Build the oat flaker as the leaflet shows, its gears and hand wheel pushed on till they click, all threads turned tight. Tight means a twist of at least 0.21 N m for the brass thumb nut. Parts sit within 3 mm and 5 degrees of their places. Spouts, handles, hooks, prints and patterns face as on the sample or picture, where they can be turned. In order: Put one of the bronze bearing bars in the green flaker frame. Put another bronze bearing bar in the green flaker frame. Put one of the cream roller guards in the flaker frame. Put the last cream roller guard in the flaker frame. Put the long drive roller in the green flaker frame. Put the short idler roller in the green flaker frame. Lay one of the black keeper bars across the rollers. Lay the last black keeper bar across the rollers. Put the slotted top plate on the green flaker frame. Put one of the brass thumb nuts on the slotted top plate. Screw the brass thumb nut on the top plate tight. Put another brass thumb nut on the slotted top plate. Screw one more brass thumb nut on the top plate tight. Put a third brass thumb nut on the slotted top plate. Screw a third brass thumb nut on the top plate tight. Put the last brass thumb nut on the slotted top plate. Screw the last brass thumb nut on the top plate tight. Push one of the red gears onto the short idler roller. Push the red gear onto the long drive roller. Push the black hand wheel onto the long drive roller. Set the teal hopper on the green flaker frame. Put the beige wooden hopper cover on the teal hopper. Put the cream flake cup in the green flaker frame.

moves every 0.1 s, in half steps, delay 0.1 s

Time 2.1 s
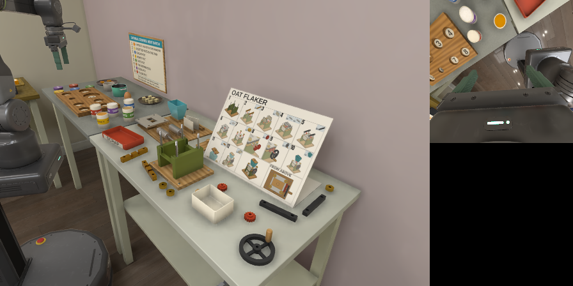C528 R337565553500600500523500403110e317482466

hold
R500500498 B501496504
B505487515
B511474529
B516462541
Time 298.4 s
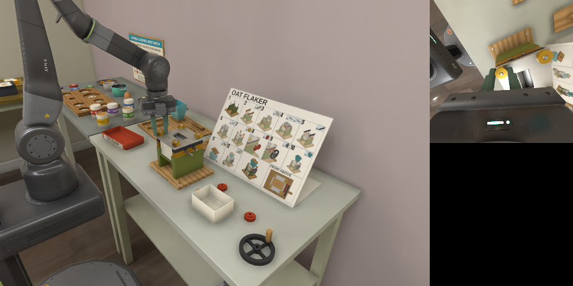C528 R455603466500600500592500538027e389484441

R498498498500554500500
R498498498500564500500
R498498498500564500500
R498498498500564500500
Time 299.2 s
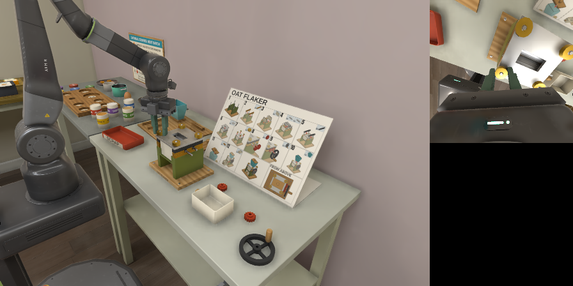C528 R455603466500600500588500452027e389484441

R498498498500564500500
R498498498500564500500
R498498498500564500500
R498498498500566500500
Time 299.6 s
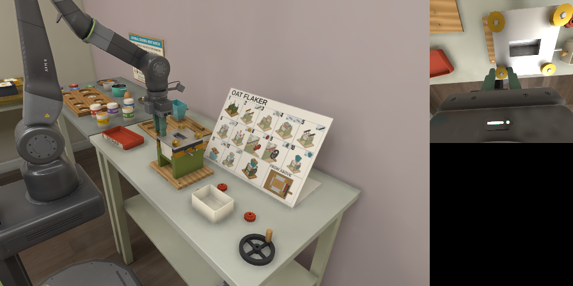C528 R455603466500600500556500417027e389484441

R498498500500564500500
R500500500500474500500
hold
hold
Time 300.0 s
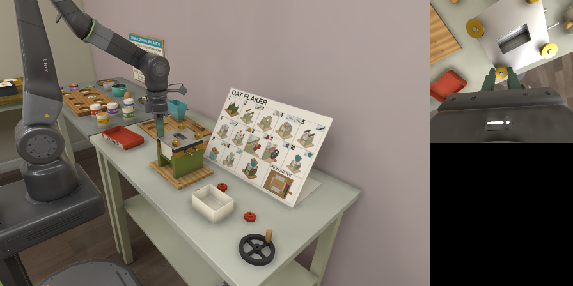C528 R455603466500600500548500412026e389484441

hold
hold
R500500500500522500500
R500500500500544500500
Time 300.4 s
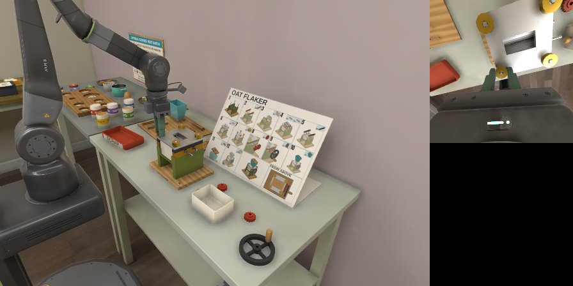C528 R455603466500600500544500410026e389484441

R500500500500550500500
R498500498500546500500
R498500498500530500504
hold
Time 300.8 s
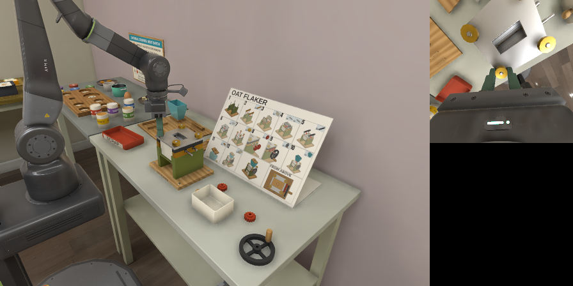C528 R455603466500600500514500401025e389484441

hold
hold
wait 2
R500500498500524500500
R500500498500546500500
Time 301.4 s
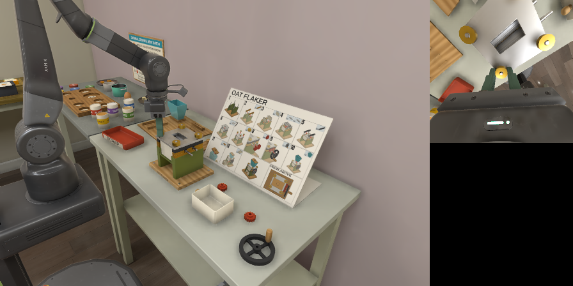C528 R455603466500600500511500401025e389484441

R500500498500554500500
R500500498498550500490
R500500498498532500500
hold
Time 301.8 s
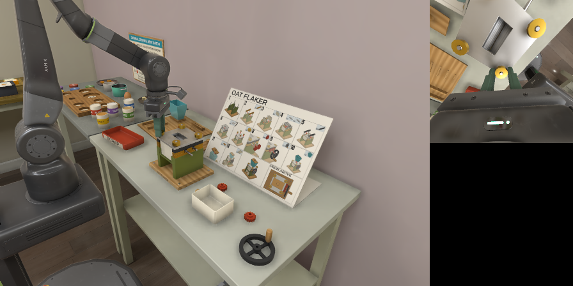C528 R455603466500600500477500403027e390484441

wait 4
R500500498500502500510
R500500498500502500509
hold
hold
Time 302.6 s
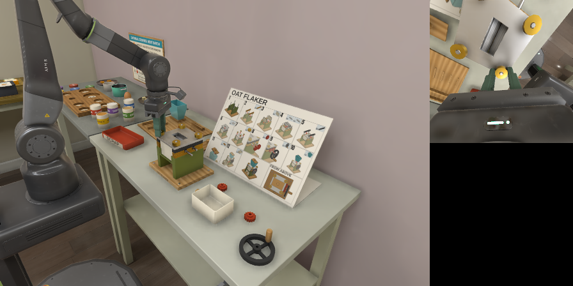C528 R455603466499600500475500403027e390484441

hold
hold
R498498500
hold
hold
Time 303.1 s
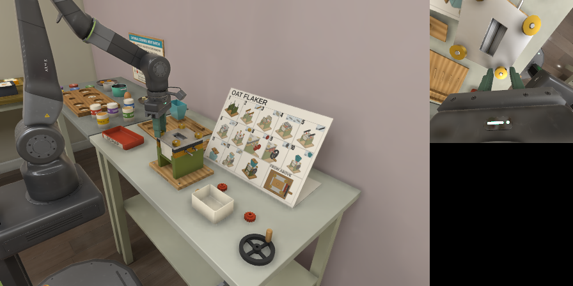C528 R455603466499600500474500403036e390484441

hold
R500486500
R500472498
R511466491502504498500
R525464484504512498500
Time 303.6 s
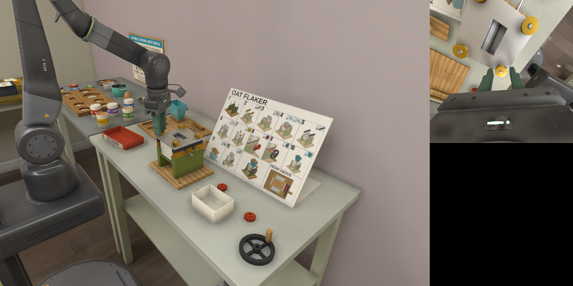C528 R455599466500600500474500404036e387483439

R546464467508524500500
R565470450512534501500
R578484441518546501500
R580496437520554503489
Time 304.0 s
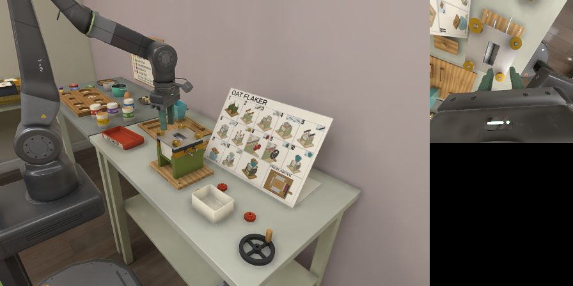C528 R467592457500600508454507412036e392484437

R580514439522558507500
R576528443523560509500
R571542448523560511500
R567550454523560513500
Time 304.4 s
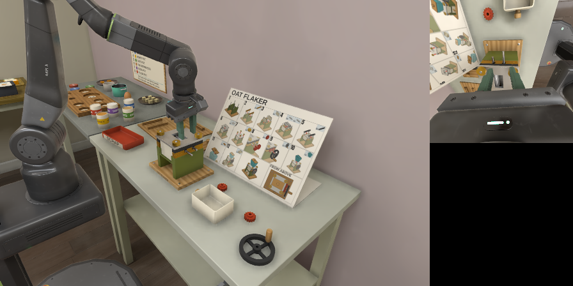C528 R485596444501597525419516443028e409488434

R567560460523558515500
R564568464523556517500
R562574470521552519500
R557578477519544517500
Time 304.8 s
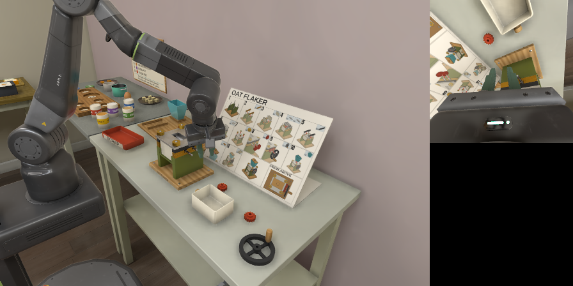C528 R500611435503591541401510486025e430499427

R549578491515532513500
R536572504511522509500
R517554511506512504500
R505532512
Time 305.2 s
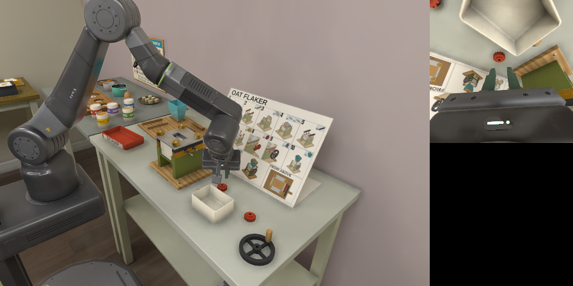C528 R510628434504587550400500509025e445510423

R499512510
hold
hold
hold
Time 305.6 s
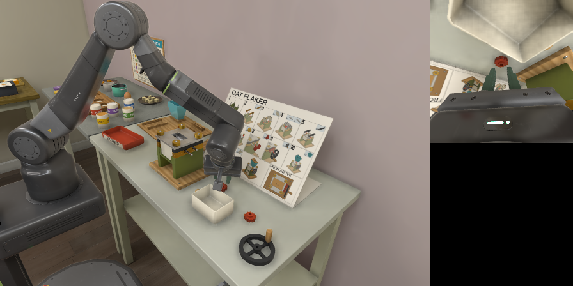C528 R510630435505587550400500509025e446511424

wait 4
R496502504
R496510506
R497516510
R497518512
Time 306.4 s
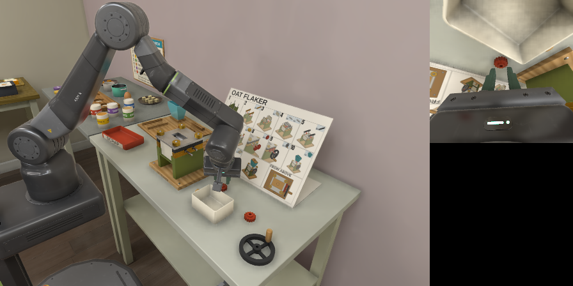C528 R510633436505587550400500509025e447512425

R497514510
R500510508
hold
hold
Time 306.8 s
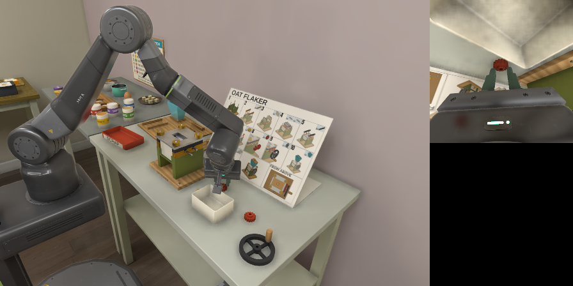C528 R510635438505587550400500509025e448513425

R496498500500500500475
hold
hold
hold
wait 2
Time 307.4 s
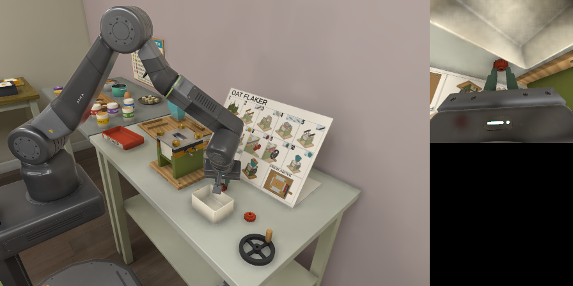C528 R510635438505587550400500509016e448513425

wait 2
R498488500
R498478502502504502500
R496472504509512511500
R492472507519522521500
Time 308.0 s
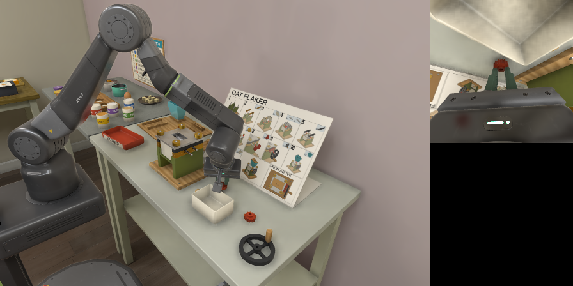C528 R510633438504586551401498512016e447512425

R489472511524530532500
R485474515528534540500
R485476515529534542500
R485478515529532544500
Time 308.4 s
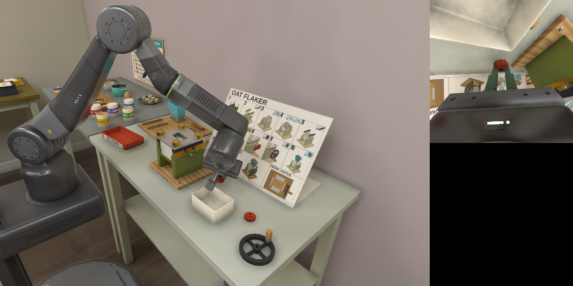C528 R508627441497575566410469531016e449514420

R485478515527530548500
R485478515525528550500
R483480517525526550500
R483480517525524552500
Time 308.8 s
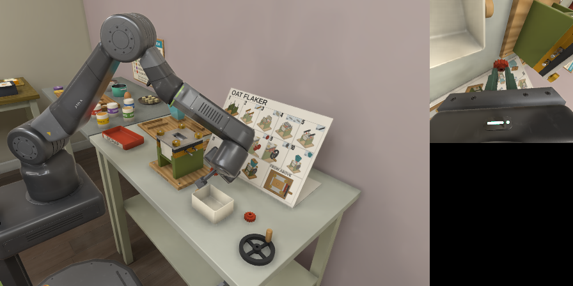C528 R505623444489558581437433539016e452518416

R483480515525522554500
R483480515523518553500
R483480515523516555500
R483480515523514555500
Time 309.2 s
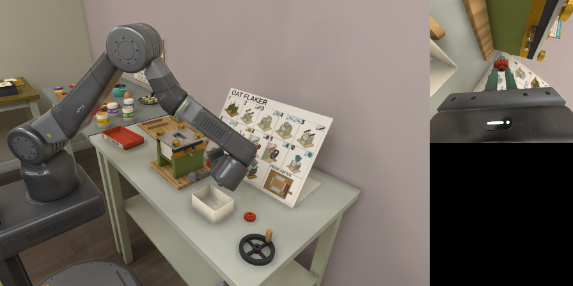C528 R502618448484536592477408532016e456524413

R481480515519510551500
R481480515515506545500
R485486513512502531500
R490490507509502519500
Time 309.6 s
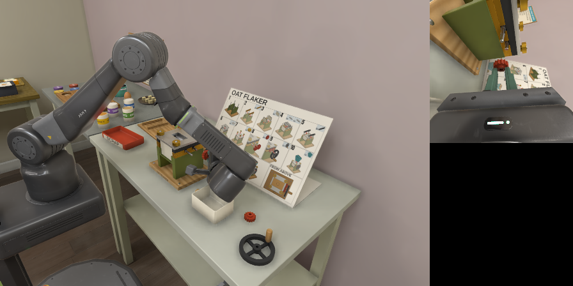C528 R498614451480516597514403519016e459527411

R494494504504500508500
R496496502500500502500
hold
hold
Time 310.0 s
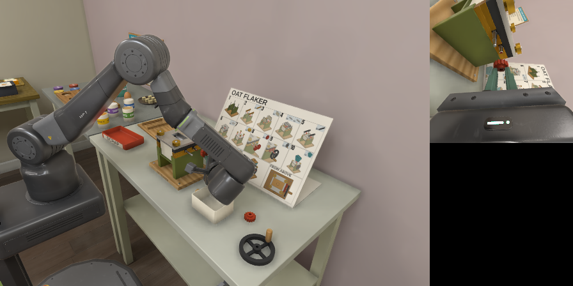C528 R498614452480513597520403517016e459527411

hold
R494498498
R492496496
R490494495
R490494495
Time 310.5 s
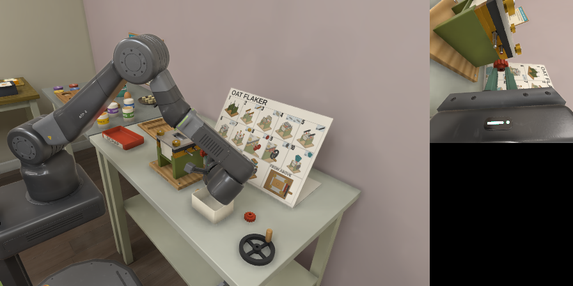C528 R497613451480513597520403517016e458527411

R490494495
R490494495
R490494495
R490496495
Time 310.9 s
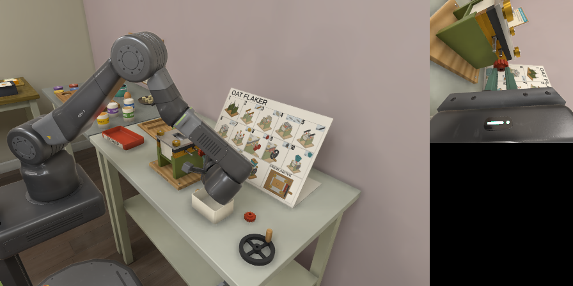C528 R495612450480513597520403517016e457526410

R488496495
R488494497
R488494497
R488496499
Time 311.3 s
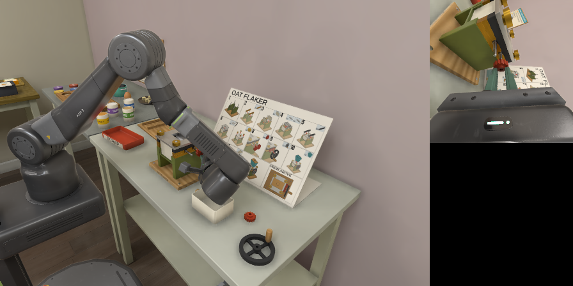C528 R493612449480513597520403517016e456524410

R490496503
R492496505
R494498504
R496498502
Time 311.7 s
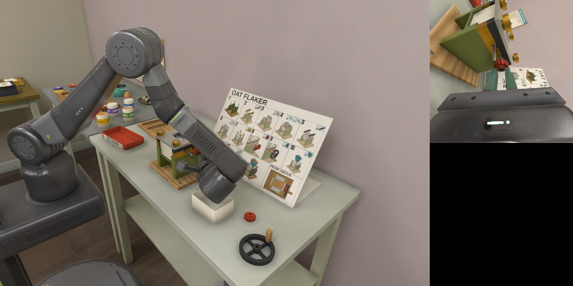C528 R492611450480513597520403517016e456523410

R496498502
R494500502
hold
hold
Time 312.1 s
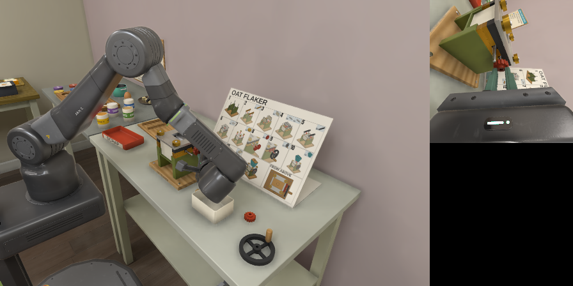C528 R491611450480513597520403517016e456523410

R498500502
R498500504
R498498504
R498496502
hold
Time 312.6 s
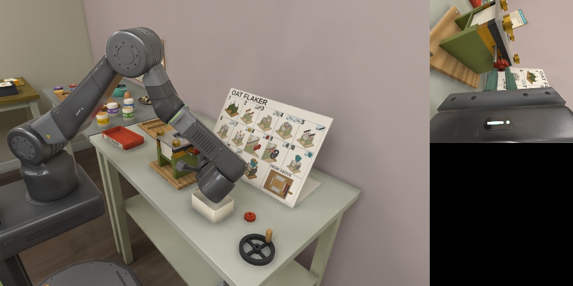C528 R491611451480513597520403517016e456523411

R496496502
R494496504
R492498505
R490498507
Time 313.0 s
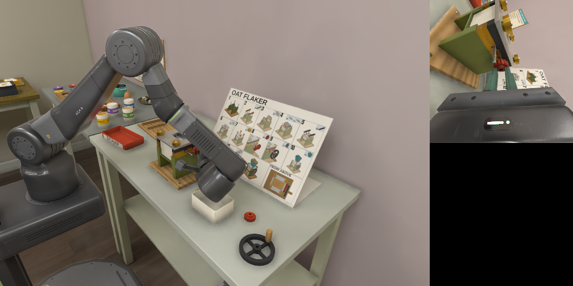C528 R491611451480513597520403517016e455523411

R489498509
R492498507
R492498507
R492498507
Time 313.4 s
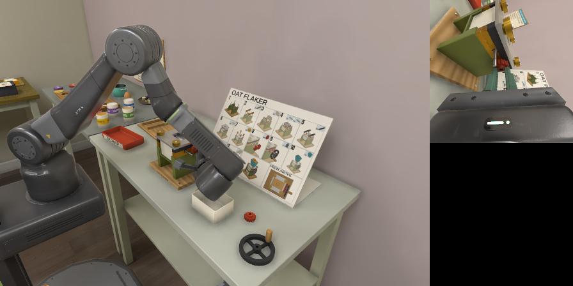C528 R489611452480513597520403517016e455522412

R492498507
hold
R496498504
hold
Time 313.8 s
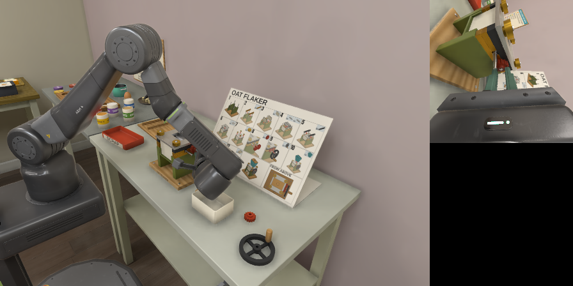C528 R489611453480513597520403517016e455522412

hold
R498498500
R500498498
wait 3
R498498500500500500510
R496498502
hold
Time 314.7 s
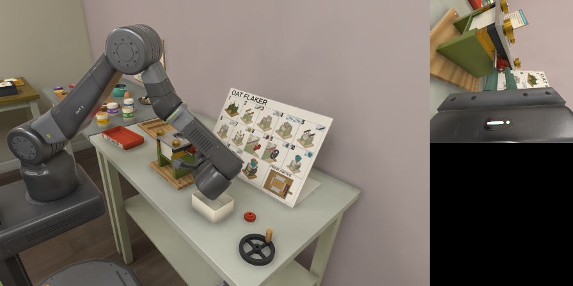C528 R489611453480513597520404517016e455522412

hold
hold
R498498500
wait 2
R507498490
R517500477498502496500
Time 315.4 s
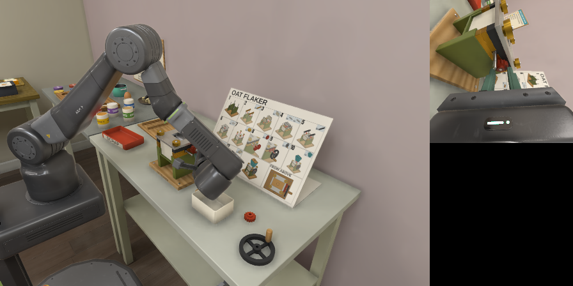C528 R489611453480513597520404517026e455522412

R529502458489502483500
R538506438478502471500
R545508427468504460500
R547508423461502452500
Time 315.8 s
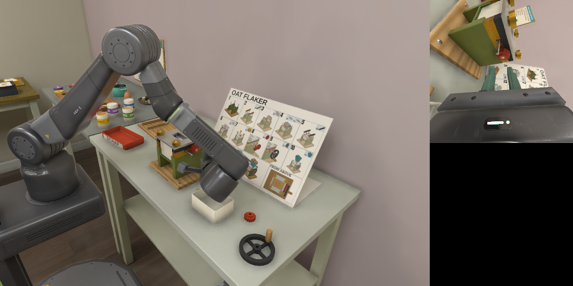C528 R497612442484527595505404528026e452520408

R545508423457500449500
R543508424455498449500
R541508426455496451500
R540508428455494451500
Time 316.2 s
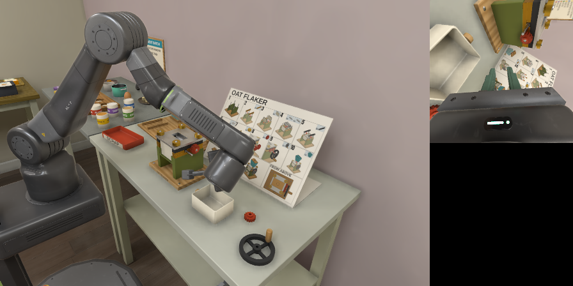C528 R507614424501559581471423557026e445513407

R543510426453494453500
R543512426451492455500
R547522427451490457500
R550532433450490461500
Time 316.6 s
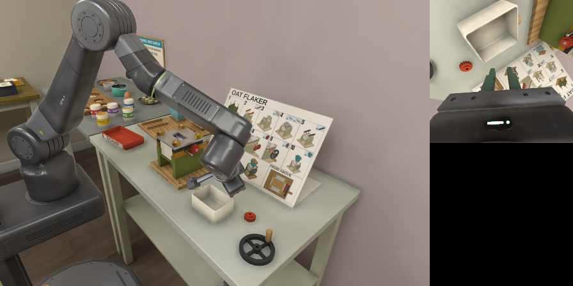C528 R517617408521580556446462575026e441509408

R547546455458492467500
R541554480467494476500
R528548498479496485500
R513534509490498493500
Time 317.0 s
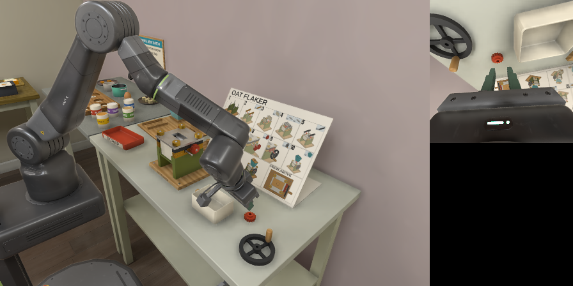C528 R527627399537586534437496577026e445512410

R504516506496500498500
hold
hold
hold
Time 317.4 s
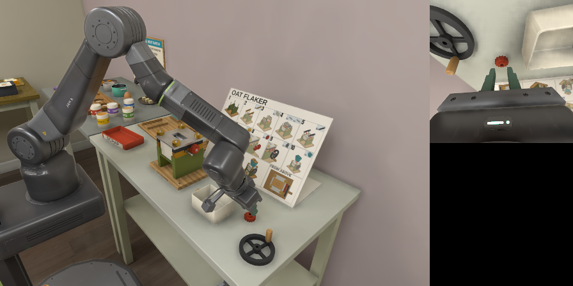C528 R529630400538587532436500577026e446513411

hold
R500504504
R502510506
R505516508
R505518508
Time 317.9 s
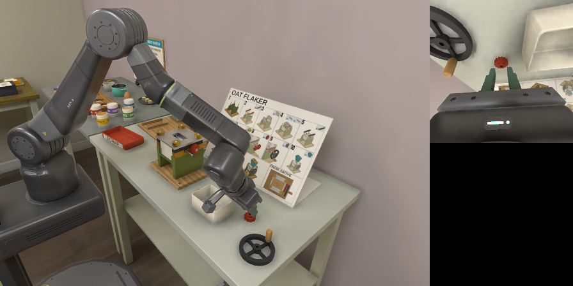C528 R530633401538587532436500577026e448515411

R505514508
R504510506
hold
hold
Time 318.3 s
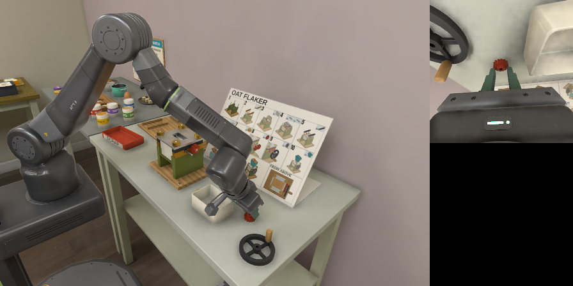C528 R531636402538587532436500577026e450516411

R498498500500500500474
hold
hold
hold
hold
